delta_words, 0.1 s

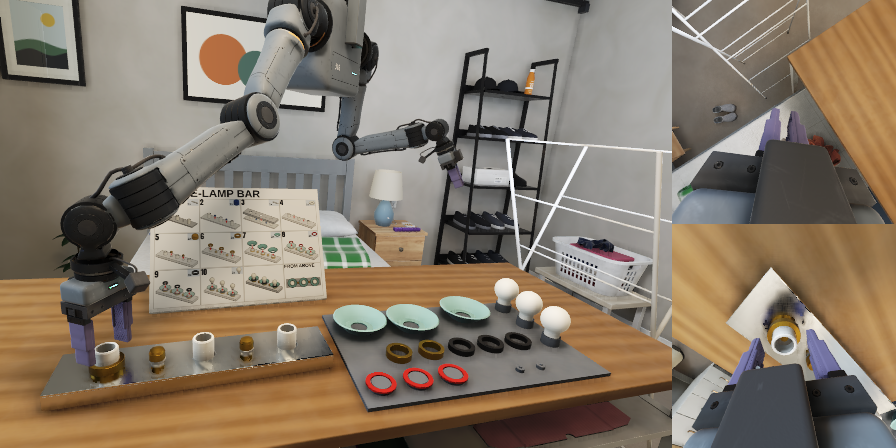R -349 375 547, 0 100 -1, 25 1 97, 62. L 460 176 1369, 49 87 -7, -43 17 -89, 14. Base. Camera 446, 2 26 97, 100 -8 0

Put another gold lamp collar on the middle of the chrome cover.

R right 19 up 18 away 4 ccw 3 B500500500
